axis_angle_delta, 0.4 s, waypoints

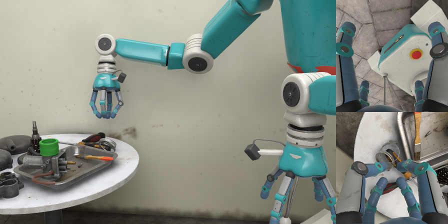R 322 -683 118, 19 23 -95, 73 -68 -1, 25, tips 0 -19 123, 19 0 123, 0 19 123, -19 0 123. L 287 -40 67, 0 1 -100, 0 -100 -1, 126, tips 0 73 123, 73 0 123, 0 -73 123, -73 0 123. Camera 831 262 396, -60 -76 -25, -78 62 0

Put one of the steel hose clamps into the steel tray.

right position: 0.2 0.2 -0.9; rotation: -0.73 0.40 0.55 0.3; gripper: 2.6; thumb: 0.0 0.0 0.0; index: 0.1 0.0 0.0; middle: 0.0 0.1 0.0; ring: -0.1 0.0 0.0
left position: 0.0 0.0 0.0
